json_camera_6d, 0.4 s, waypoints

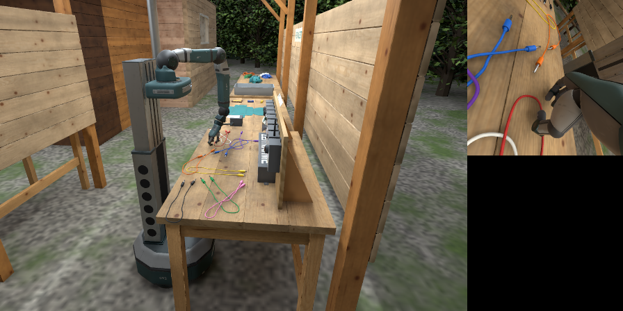R -135 -73 1854, -6 85 52, -62 38 -69, 15, tips 17 26 106, 17 68 108, 6 44 73. Base. Camera 1509, 1 -92 -39
{"arm": {"position": [-0.135, -0.073, 1.854], "rotation": [0.785, 0.365, -0.501, -0.617, 0.381, -0.689], "gripper": 0.015, "thumb": [0.017, 0.026, 0.106], "index": [0.017, 0.068, 0.108], "middle": [0.006, 0.044, 0.073]}, "base": [0.000, 0.000, 0.000]}

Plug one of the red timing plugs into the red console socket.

{"arm": {"position": [-0.130, -0.095, 1.851], "rotation": [0.784, 0.367, -0.501, -0.618, 0.381, -0.687], "gripper": 0.015, "thumb": [0.017, 0.026, 0.106], "index": [0.017, 0.068, 0.108], "middle": [0.006, 0.044, 0.074]}, "base": [0.000, 0.000, 0.000]}
